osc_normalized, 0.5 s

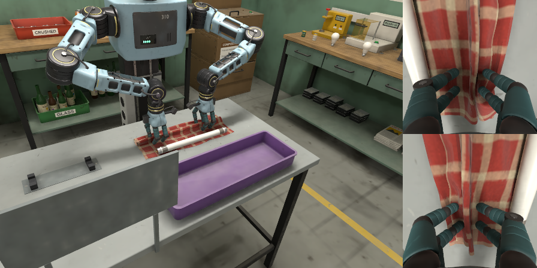R 360 -125 13, -3 0 -100, 100 1 -3, 28, tips 19 -26 129, 19 18 128, -19 18 127, -19 -18 128. L 358 104 15, -2 0 -100, -100 0 2, 39, tips 18 29 130, 19 -26 130, -19 -26 130, -19 24 129. Base. Camera 1205 -506 673, -67 48 -56, 54 84 6

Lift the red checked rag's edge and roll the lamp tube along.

[0.000, 0.000, 0.000, 0.000, 0.000, 0.000, 0.72, 0.000, 0.010, 0.007, 0.000, 0.048, 0.037, 0.000, 0.045, 0.036, 0.000, -0.047, 0.031, 0.000, 0.000, 0.000, 0.000, 0.000, 0.000, 0.60, 0.000, -0.029, 0.002, 0.000, -0.022, 0.017, 0.000, -0.012, 0.015, 0.000, 0.022, 0.015, 0.000, 0.000, 0.000]
